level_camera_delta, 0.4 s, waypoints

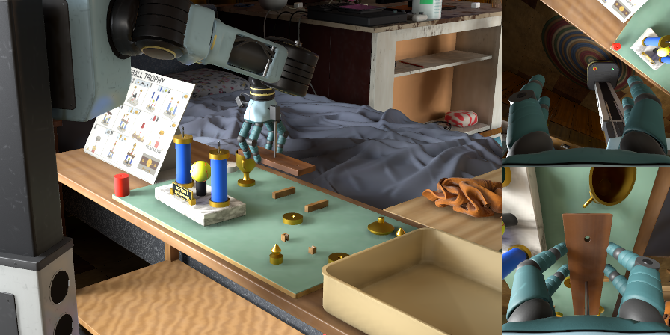R 26 528 1709, 1 100 1, 75 -1 66, 49, tips 19 -31 130, 19 34 131, -19 33 131, -19 -32 131. L -489 210 1750, 0 100 0, 95 0 -32, 112, tips 19 66 131, 19 -66 131, -19 -66 131, -19 66 131. Base. Camera 654, 0 31 95, 100 0 0

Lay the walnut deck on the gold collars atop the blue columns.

R358405476498508500485t500526492i500460485m500459484r500539483 L500500500 B500500500
